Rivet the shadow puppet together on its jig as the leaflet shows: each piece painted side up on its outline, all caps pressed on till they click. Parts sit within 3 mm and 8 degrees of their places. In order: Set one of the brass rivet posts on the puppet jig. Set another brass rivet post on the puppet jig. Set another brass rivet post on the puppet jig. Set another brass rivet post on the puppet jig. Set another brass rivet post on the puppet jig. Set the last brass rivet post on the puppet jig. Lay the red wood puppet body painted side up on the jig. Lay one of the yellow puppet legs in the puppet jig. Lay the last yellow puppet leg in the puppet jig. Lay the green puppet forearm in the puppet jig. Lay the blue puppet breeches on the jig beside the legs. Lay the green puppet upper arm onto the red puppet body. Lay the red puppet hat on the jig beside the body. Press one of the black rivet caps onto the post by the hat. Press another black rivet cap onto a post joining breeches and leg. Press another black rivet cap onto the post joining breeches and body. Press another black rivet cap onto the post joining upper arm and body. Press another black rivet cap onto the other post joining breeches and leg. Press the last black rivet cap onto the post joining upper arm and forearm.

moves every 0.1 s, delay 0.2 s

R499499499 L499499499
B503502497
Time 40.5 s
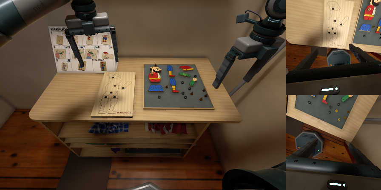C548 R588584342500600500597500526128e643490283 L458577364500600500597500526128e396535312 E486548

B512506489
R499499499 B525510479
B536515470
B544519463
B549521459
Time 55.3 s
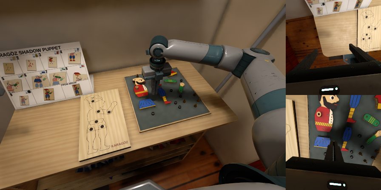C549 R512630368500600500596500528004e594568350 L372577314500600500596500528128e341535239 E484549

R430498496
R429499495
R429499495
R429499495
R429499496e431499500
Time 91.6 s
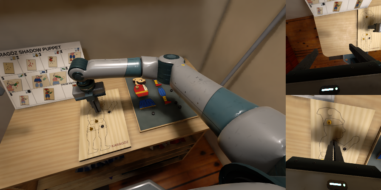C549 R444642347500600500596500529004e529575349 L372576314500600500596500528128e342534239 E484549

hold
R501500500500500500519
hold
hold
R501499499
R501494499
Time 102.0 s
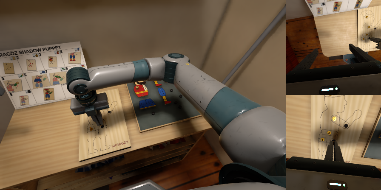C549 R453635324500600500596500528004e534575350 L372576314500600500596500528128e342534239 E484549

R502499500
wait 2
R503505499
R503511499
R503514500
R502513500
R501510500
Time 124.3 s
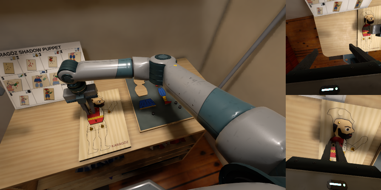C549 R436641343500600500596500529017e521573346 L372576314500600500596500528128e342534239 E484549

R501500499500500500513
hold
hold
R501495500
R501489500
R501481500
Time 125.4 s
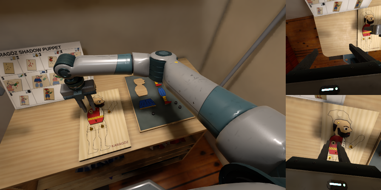C549 R437634343500600500596500528030e522569348 L372576314500600500596500528128e342534239 E484549

R548496511500501500500e545498514
R559498514500502500500
R565499515
R568499516
R569499516499502500500
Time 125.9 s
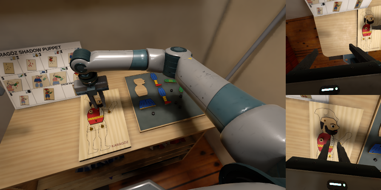C549 R454632348500600501596500527030e540569353 L372576314500600500596500528128e342534239 E484549

R569499516
R570500516
R570500516500501499500e565497498
R570500516500502499500e565495495
R569499516
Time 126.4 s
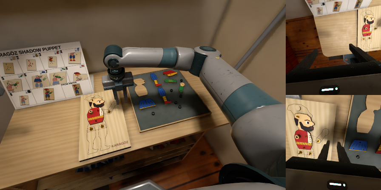C549 R481632355499600500597501525030e566570355 L372576313500600500596500528128e342534238 E484549

R569499516
R570499516500502500500
R570499516
R570499516500502499500
R567501516
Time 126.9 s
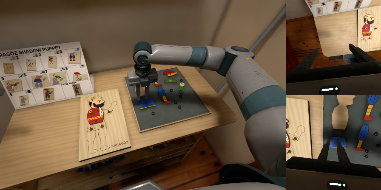C549 R510632362499600500597501522030e592568350 L372576313500600500596500528128e341535238 E484549

R563506515500502499500e550495478
R554510512
R541511509
R527509505
hold
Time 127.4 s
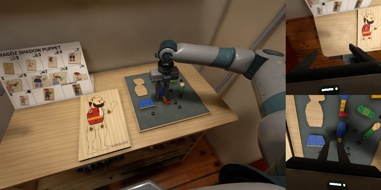C549 R530635368500600500598500520030e612566342 L372576314500600500596500528128e341535238 E484549

R506502501
hold
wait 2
R501504499
R501509499
R502514499500499500500
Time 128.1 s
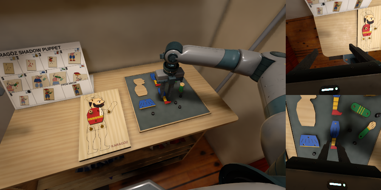C549 R534636369500600500598500520030e614567341 L372576314500600500596500528128e341535239 E484549

R502517500
R501515500
R501512500
R500507499
hold
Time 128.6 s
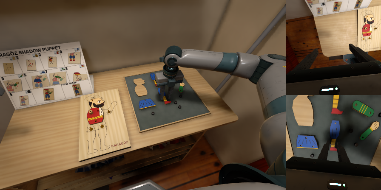C549 R534642369500600500598500521030e614570340 L372576314500600500596500528128e341535239 E484549

hold
hold
hold
R501499499500500500470
hold
hold
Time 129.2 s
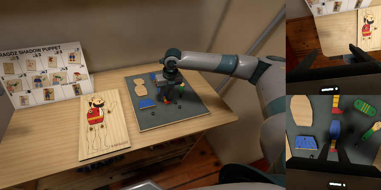C549 R534643369500600500598500521030e614570340 L372576314500600500596500528128e341535239 E484549

hold
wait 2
R500491500
R500483500
R500473499
R500469498
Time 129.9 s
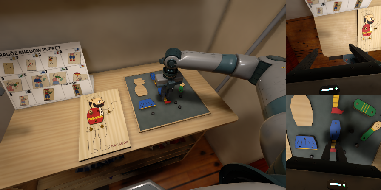C549 R534642369500600500598500521018e614569340 L372576314500600500596500528128e341535238 E484549

R496473496
R490481491
R478489483e484496510
R467494475
R457497467
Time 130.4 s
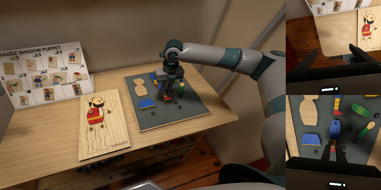C549 R531633367500600500598500521018e612566342 L372576314500600500596500528128e341535239 E484549

R450499462
R447499459
R446499458499500501500
R445499457e446509517
R445499457e443507516
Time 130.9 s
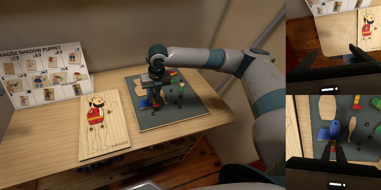C549 R510632351500600500598500521018e597569348 L372577314500600500596500528128e341535239 E484549

R445499457
R446499457
R446499457
R446499457
R445499457
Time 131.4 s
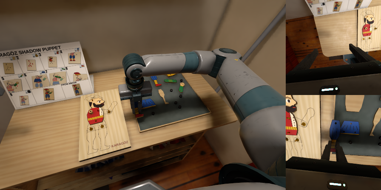C549 R491632336500600500598500521018e574571354 L372576313500600500596500528128e342534239 E484549

R445499458
R445499458
R445499458
R446499457
R446500458
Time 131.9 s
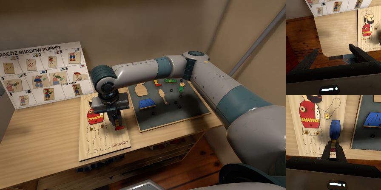C549 R469632320500600500598500521018e547574353 L372576314500600500596500528128e342534239 E484549

R449504460e438503483
R453509463
R463512470
R474512479
R486509488
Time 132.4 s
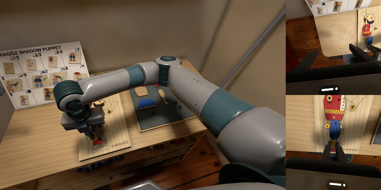C549 R450635305501600500598500521018e523576346 L372576314500600500596500528128e342534239 E484549

hold
R498501497
hold
hold
hold
